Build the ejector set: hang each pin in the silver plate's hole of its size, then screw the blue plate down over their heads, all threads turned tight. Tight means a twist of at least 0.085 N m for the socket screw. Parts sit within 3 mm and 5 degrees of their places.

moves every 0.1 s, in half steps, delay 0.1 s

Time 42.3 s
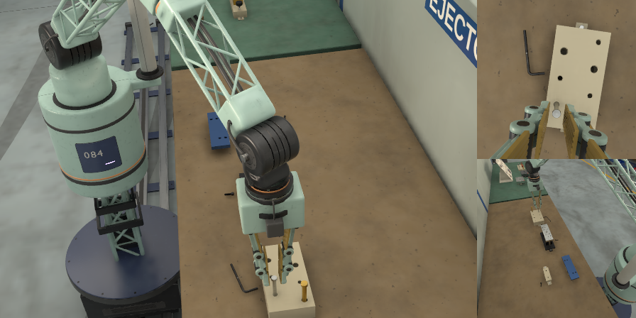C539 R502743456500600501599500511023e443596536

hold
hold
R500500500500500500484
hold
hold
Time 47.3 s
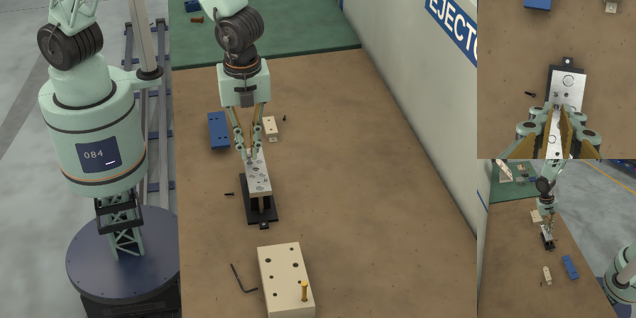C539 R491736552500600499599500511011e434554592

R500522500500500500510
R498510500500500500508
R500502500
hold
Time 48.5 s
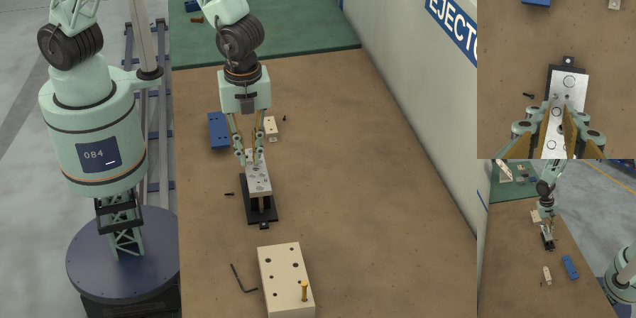C539 R491739552500600499599500511020e437557590

R515464446
R522480416
R526494399
R530502388
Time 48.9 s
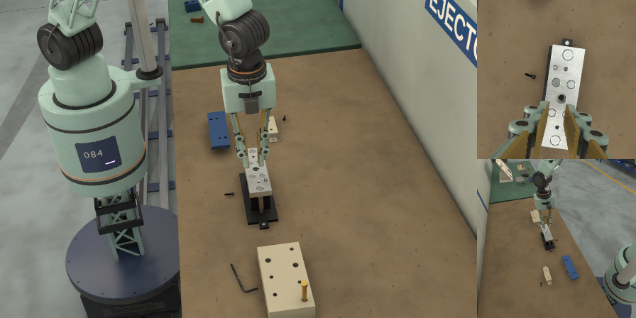C539 R494732539500600500599500512025e435556587

R530502388
R532502387
R530502388
R530502388
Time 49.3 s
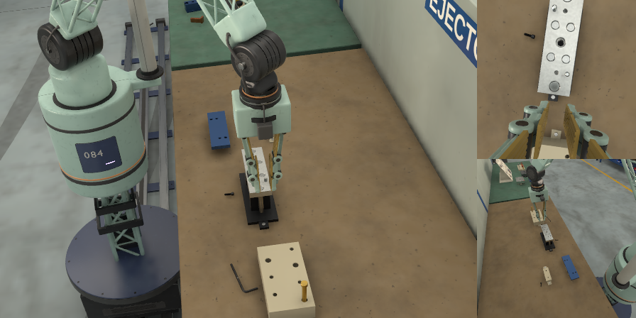C539 R501732515499600501599501512025e439565573

R530502388
R530502388
R530502388
R530504390
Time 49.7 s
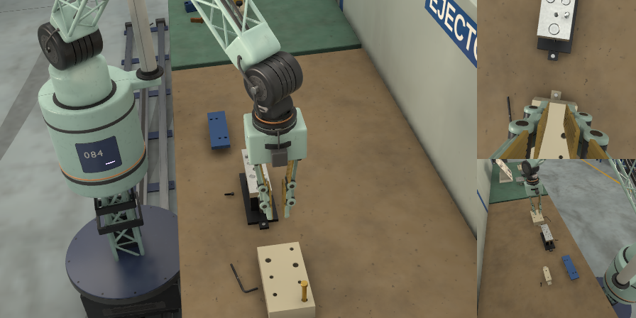C539 R507732492499600502599501512025e442575560

R532504387
R532502387
R530504390
R528518396
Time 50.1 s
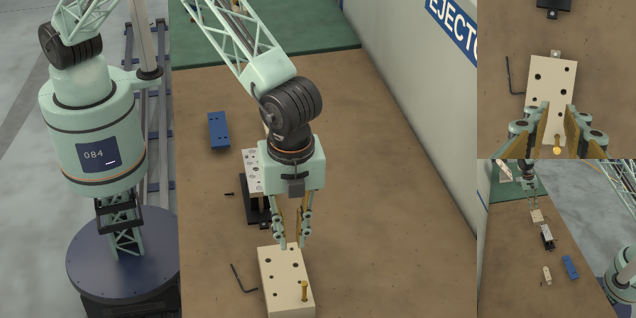C539 R513732468499600502599501511025e447588547

R526534409
R518546439
R509546472495500497500
R504534491
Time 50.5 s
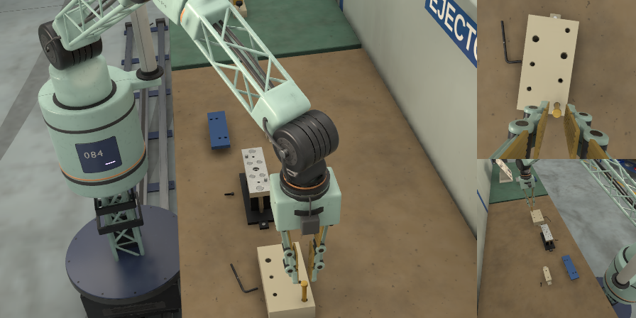C539 R518739452499600502599501511025e451604535

R502520498
R502508500
hold
hold
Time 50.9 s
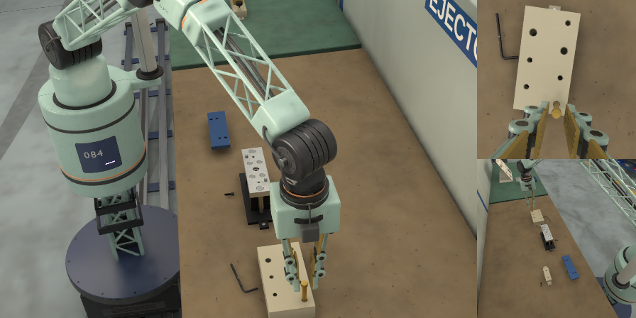C539 R518743452500600500599500511025e451606534

R500500500500500500483
hold
hold
hold
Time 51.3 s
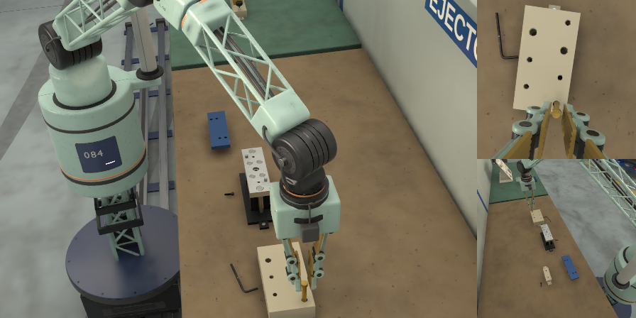C539 R518743452500600500599500511014e451606534

hold
hold
R500494500
R500482500
R500462502
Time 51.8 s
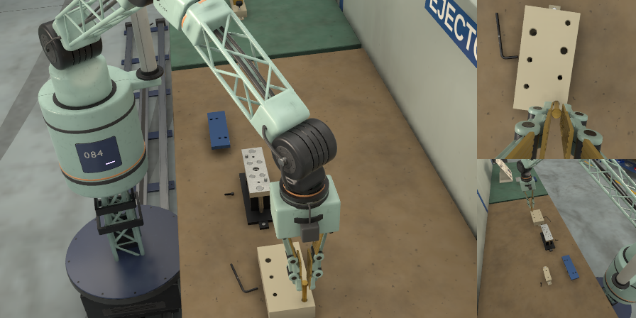C539 R518742452500600500599500511014e451606534

R500440502
R498422511
R495408524
R487412548
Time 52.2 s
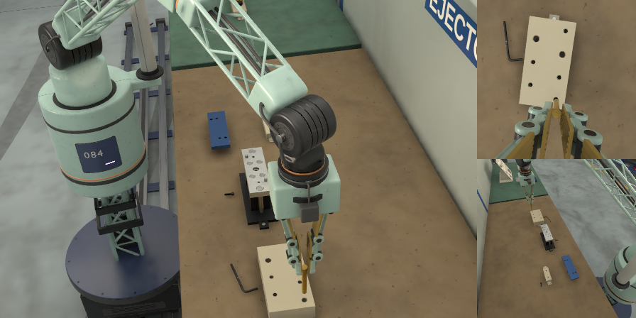C539 R518729453500600499599500511014e449600537

R482430571
R477456588
R475478599
R474494603
